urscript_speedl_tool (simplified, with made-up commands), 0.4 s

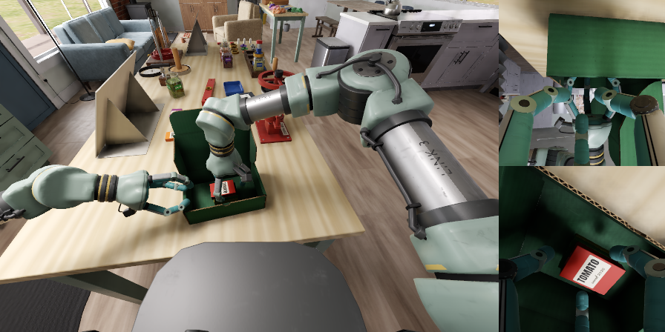R -67 458 342, 0 100 0, -97 0 -24, 78, tips 0 -47 147, 41 23 146, -41 24 146. L -172 406 282, 81 50 29, -53 44 73, 36, tips 0 27 147, 22 -13 147, -22 -13 146. Base. Head 0 47. Camera 1297, 0 73 68, 100 0 0

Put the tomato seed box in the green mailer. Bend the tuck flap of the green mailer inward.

right: speedl(in_tool([0.014, 0.007, -0.186, -0.22, -0.01, -0.41]), a=5)
right: rq_move(176)
right: set_thumb([0.000, 0.051, 0.000])
right: set_index([-0.038, -0.022, 0.000])
right: set_middle([0.038, -0.021, 0.000])
left: speedl(in_tool([0.000, 0.000, 0.000, 0.00, 0.00, 0.00]), a=5)
left: rq_move(190)
left: set_thumb([0.000, 0.000, 0.000])
left: set_index([0.000, 0.000, 0.000])
left: set_middle([0.000, 0.000, 0.000])
set_base([0.000, 0.000, 0.000])
set_head([0.00, 0.00])
